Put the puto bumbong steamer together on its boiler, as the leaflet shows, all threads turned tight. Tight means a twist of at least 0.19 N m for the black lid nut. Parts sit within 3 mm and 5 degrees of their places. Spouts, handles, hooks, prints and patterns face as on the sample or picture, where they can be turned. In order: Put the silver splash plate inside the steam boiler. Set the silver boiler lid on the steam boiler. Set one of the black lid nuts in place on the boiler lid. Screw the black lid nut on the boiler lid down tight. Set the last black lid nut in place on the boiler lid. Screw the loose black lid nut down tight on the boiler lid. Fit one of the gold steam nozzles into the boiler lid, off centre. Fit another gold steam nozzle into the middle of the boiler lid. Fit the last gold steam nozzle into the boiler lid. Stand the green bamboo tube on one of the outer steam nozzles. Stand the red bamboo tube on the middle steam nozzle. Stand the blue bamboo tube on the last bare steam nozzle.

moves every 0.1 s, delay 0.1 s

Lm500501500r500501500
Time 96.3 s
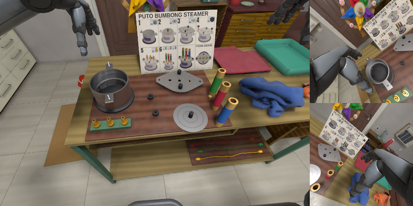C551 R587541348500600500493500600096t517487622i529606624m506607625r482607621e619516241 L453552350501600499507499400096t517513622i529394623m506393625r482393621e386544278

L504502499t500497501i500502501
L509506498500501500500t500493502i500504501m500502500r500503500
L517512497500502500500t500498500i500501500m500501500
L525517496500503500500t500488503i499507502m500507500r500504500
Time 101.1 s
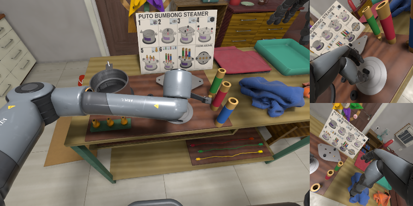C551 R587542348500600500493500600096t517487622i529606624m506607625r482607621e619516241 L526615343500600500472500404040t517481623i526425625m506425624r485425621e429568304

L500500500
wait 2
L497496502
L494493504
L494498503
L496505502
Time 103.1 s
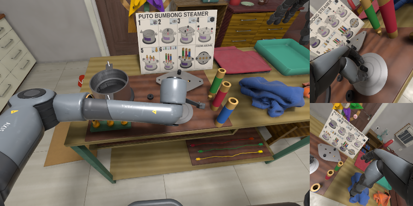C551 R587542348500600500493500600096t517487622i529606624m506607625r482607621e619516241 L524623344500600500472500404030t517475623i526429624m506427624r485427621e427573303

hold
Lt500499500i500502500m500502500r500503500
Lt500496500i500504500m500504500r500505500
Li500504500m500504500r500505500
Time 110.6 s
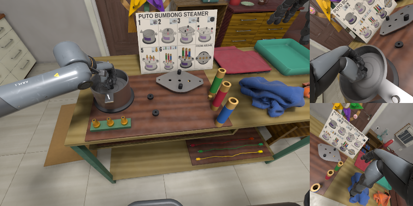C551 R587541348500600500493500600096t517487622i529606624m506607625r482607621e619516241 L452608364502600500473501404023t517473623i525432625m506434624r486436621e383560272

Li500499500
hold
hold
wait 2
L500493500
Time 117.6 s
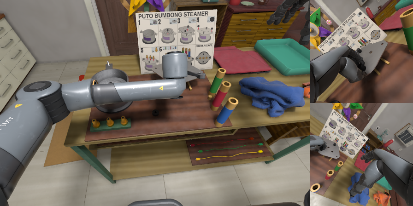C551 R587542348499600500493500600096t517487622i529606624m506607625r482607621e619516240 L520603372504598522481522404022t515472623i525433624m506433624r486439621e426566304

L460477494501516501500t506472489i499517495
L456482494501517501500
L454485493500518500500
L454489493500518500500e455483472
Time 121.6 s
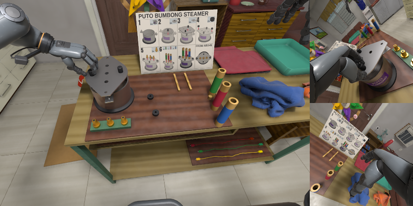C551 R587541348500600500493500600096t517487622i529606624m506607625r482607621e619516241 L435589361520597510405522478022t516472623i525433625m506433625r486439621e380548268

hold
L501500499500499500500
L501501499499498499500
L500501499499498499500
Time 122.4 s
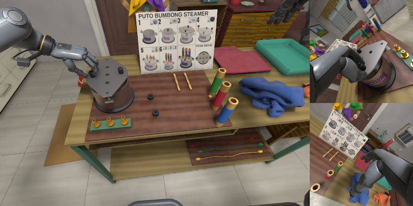C551 R587541348500600500493500600096t517487622i529606624m506607625r482607621e619516241 L435592361520598509406521474022t516472623i525433625m506433625r486439621e380549268

L500505499
hold
hold
hold
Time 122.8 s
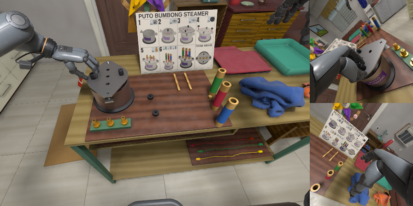C551 R587541348500600500493500600096t517487622i529606624m506607625r482607621e619516241 L435593360520598509406521475022t517472623i525433625m506433625r486439621e380550268

hold
hold
L501498500
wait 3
L500496499
L500494499
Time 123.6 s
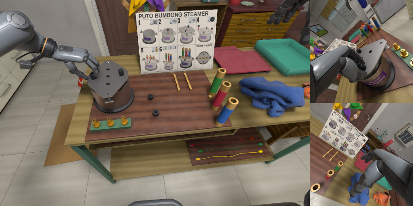C551 R587541348500600500493500600096t517487622i529606624m506607625r482607621e619516241 L436593360520598509406521475022t517472623i525433625m506433625r486439621e380549268

L500492499
L500492499
L500491500t504472489m500507497
L500492500
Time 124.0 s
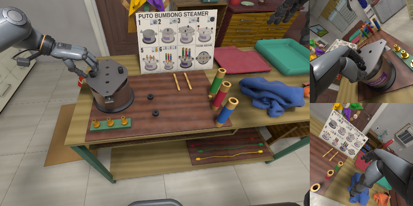C551 R587541348500600500493500600096t517487622i529606624m506607625r482607621e619516241 L436590360520598509406521475022t517472623i525433625m506433625r486439621e380549268

L500493500
L500493499
hold
hold
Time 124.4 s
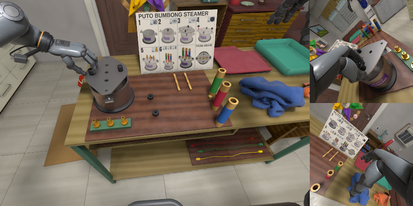C551 R587541348500600500493500600096t517487622i529606624m506607625r482607621e619516241 L436588360520598509406521475022t516472623i525433625m506433625r486439621e380548268

hold
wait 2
L500500500
L500502500
L500503500501500500500
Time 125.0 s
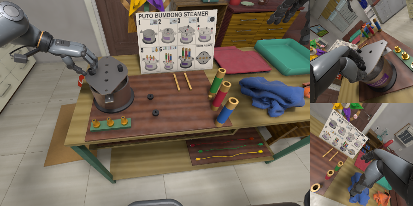C551 R587541348500600500493500600096t517487622i529606624m506607625r482607621e619516241 L436588361520598509406521475022t516472623i525433625m506433625r486439621e380548268

L500503500
L499503499501500499500
L500503499501500499500
L500503499
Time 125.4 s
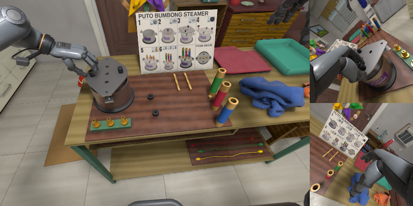C551 R587541348500600500493500600096t517487622i529606624m506607625r482607621e619516241 L435591361519598511406521475022t516472623i525433625m506433625r486439621e380549267

L500504500
L500505500
L500505500
hold
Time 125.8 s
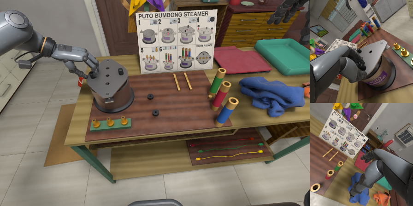C551 R587541348500600500493500600096t517487622i529606624m506607625r482607621e619516241 L435593361519598511406521475022t516472623i525433625m506433625r486439621e380550267

hold
hold
L500501499
L500505499
L500507499t507472489
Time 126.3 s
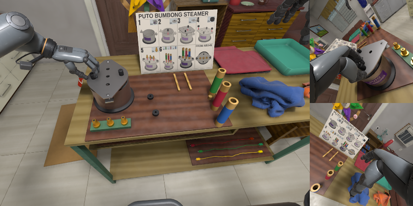C551 R587541348500600500493500600096t517487622i529606624m506607625r482607621e619516241 L435594361519598511406521475022t516472623i525433625m506433625r486439621e380550267

L500506500
L500506500
L500505500
L500503499
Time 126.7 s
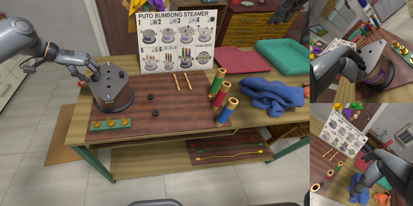C551 R587541348500600500493500600096t517487622i529606624m506607625r482607621e619516241 L435598361519598511406521475022t517472623i525433625m506433624r486439621e380552268

hold
hold
L500500500
L500501500500500500500t504479493i499513496m500505498
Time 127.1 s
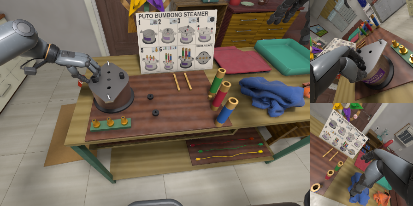C551 R587541348500600500493500600096t517487622i529606624m506607625r482607621e619516241 L435598361519598511406521475022t517472623i525432625m506433624r486439621e380552268

Lt501493498i500505499m500502499
Lt500501500i500499500m500499500r500499500
Lt500501500i500499500m500499500r500498500
Lt500502500i500498500m500498500r500497500
Lt500503500i500498500m500498500r500497500
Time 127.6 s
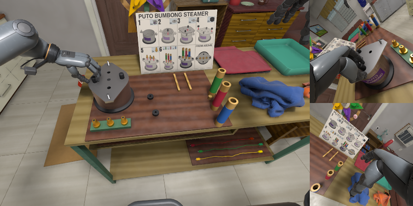C551 R587541348500600500493500600096t517487622i529606624m506607625r482607621e619516241 L435598361519598511405521475025t517473623i526430625m506431625r486437621e380552268

Lt500507500i500495500m500495500r499494500
Lt500508501i500497500m500496500r499492500
Lt500508501i500499500m500499500
Li500501500
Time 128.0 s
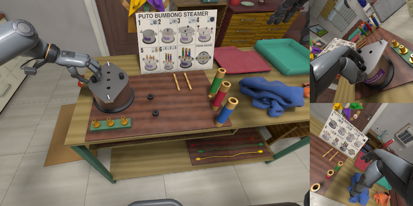C551 R587541348500600500493500600096t517487622i529606624m506607625r482607621e619516241 L435598361519598511406521475036t517479623i526427625m506427625r485429621e380552268

hold
L500499500t500499500
L501498500t500497500
L500497500e499494500
Le500495500
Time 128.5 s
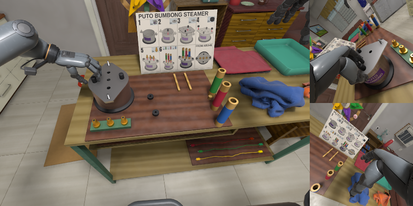C551 R587541348500600500493500600096t517487622i529606624m506607625r482607621e619516241 L435598361519598511406521475036t517480624i526428625m506428625r485428621e380551268

L500498500
L501499500
hold
hold
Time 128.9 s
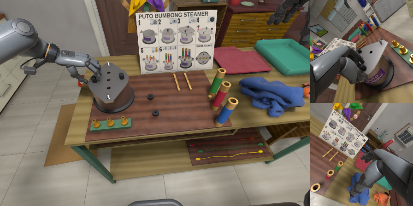C551 R587542348500600500493500600096t517487622i529606624m506607625r482607621e619516241 L435597361519598511406521475034t517479624i526428625m506428625r485428621e380551268

hold
L500492500
L502485500t500501500m500499500r500499500
L515481500499498501500
L530482501498496503500t500502500i500499500m500498500r500498500
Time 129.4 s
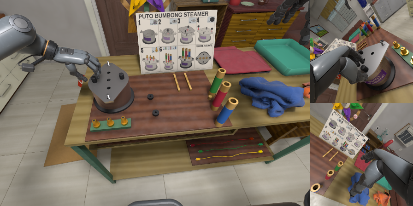C551 R587542348500600500493500600096t517487622i529606624m506607625r482607621e619516241 L436593361519598511406521474035t517479624i526428625m506427625r485427621e380549268

L543487502498495504500m500499500
L551492502498494505500t500502500i500498500m500498500r500498500
L554494503497493505500e515493524
L554495503497493505500t500502500i500498500m500498500r500498500e518491526
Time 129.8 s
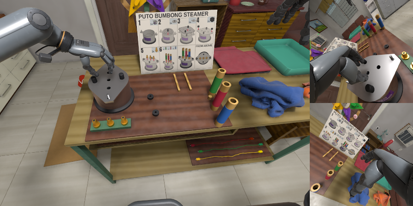C551 R587542348500600500493500600096t517487622i529606624m506607625r482607621e619516241 L455588362512599508407514466039t517481624i526426625m506425625r485425621e385547276

L554498502497494505500
L554502502497494504500t500502500i500498500m500498500r500498500
L551512502497494504500
L546523503498494503500i500498500
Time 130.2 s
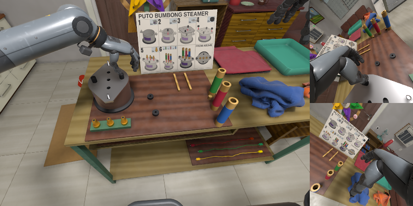C551 R587541348500600500493500600096t517487622i529606624m506607625r482607621e619516241 L479588363504600503410505458042t516483624i526424625m506423625r485423621e395546289

L536536503498495502500
L525545502498496502500e517516513
L513548501e511518507
Re500500500 L505544500e505518503
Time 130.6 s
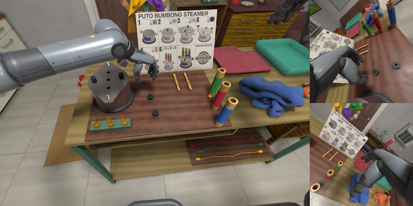C551 R587542348500600500493500600096t517487622i529606624m506607625r482607621e619515240 L493605364500600500412499452044t516483624i526423625m506423625r485423621e404553296

L501535500e502515500
L500523500
L500510500
hold
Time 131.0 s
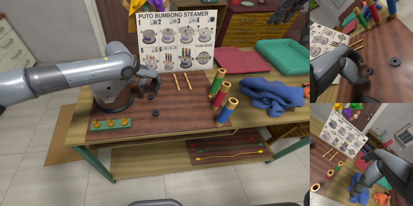C551 R587542348500600500493500600096t517487622i529606624m506607625r482607621e619516240 L494618364500600500412500452044t516483624i526423625m506423625r485423621e405557296

hold
L499500500
hold
hold
hold
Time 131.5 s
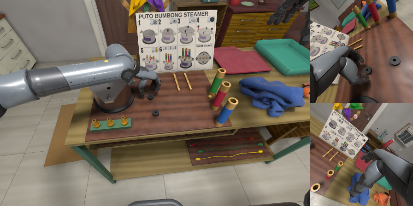C551 R587542348500600500493500600096t517487622i529606624m506607625r482607621e619516241 L494618364500600500413500452044t516483624i526423625m506423625r485423621e404557296

hold
L500503499
L500508498i500501500m500501500r500501500
L500512497
L500514498t500499500
L500513498i500501500m500501500r500501500
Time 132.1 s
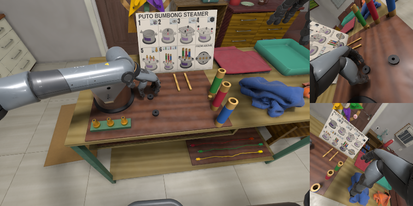C551 R587542348500600500493500600096t517487622i529606624m506607625r482607621e619516241 L494622363500600500413500452043t516483624i526423625m506423625r485423621e404560295

L500510499
L500506500
hold
hold
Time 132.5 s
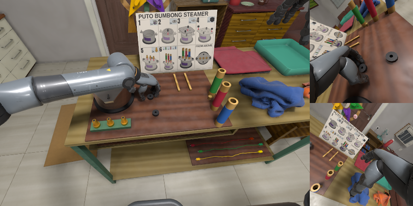C551 R587542348500600500493500600096t517487622i529606624m506607625r482607621e619516241 L494626363500600500413500452042t516482624i526424625m506424625r485424621e405561295

Lt500497500i500504500m500503500r500503500
Lt500495500i499506500m500505500r500505500
Li499506500m500505500r500505500
Lt500496500i499506500m500505500r500506500
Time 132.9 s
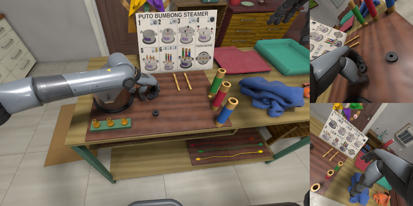C551 R587542348500600500493500600096t517487622i529606624m506607625r482607621e619516241 L494626363500600500413500452033t517479624i526429625m506429625r485429621e405561295

Lt500496500i499507500m500505500r500506500
Lt500496500i499507500m500505500r501506500
Lt500496500i499507500m500505500r501506500
Lt501500500i500502499m500505500r501506500
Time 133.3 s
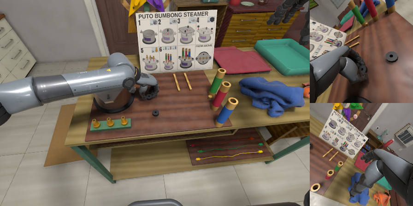C551 R587542348500600500493500600096t517487622i529606624m506607625r482607621e619516241 L494625363500600500413500452024t516476624i525436626m506435625r486436621e405561295

Lt500498500i500504499m500501500r501506500
Lt501491498i499507498m500501499r500505500
Lt501483496i499510497m500502498
Lt502482495i499510497m500504498
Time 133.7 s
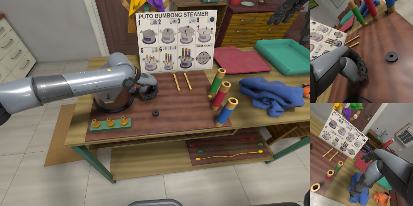C551 R587542348500600500493500600096t517487622i529606624m506607625r482607621e619516241 L494625363500600500413500452022t516475624i525438625m506435625r487443621e405561295

Lt502482495i499511496m500505498
hold
Li499512496m500506498
hold
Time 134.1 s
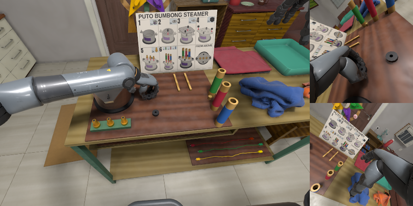C551 R587542348500600500493500600096t517487622i529606624m506607625r482607621e619516241 L494626363500600500413500452021t516474623i525438625m506435624r487443621e405561295

Lt503482495
L500499500
L500493500i499513496
L500485500
L499474500
L498463501
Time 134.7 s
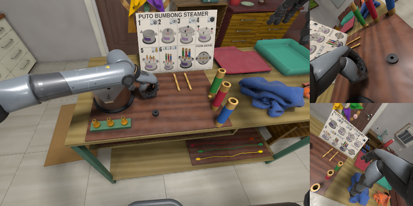C551 R587542348500600500493500600096t517487622i529606624m506607625r482607621e619516241 L494619363500600500413500452021t516474623i525438625m506435624r487443621e404558295

L494456503e495477499
L489454505
L482455509
L476459513
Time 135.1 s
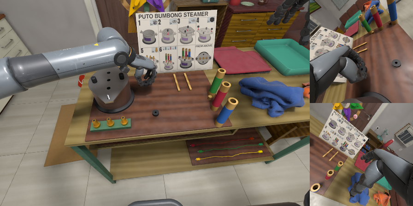C551 R587542348499600500493500600096t517487622i529606624m506607625r482607621e619516241 L489600365500600500413500452021t516474623i525438625m506435624r487443621e401549294

L470465517
L465472520
L462478522
L460483523
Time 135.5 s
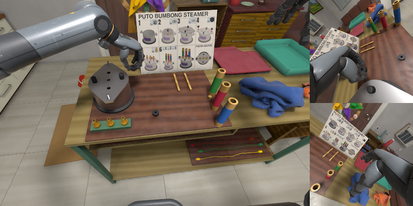C551 R587542348499600500493500600096t517487622i529606624m506607625r482607621e619516241 L474587374500600500413500452021t516474623i525438625m506435624r487443621e399545292

L458486523e500494500
L458488523e502494501
L458489524e505497504
L460492523e508498507
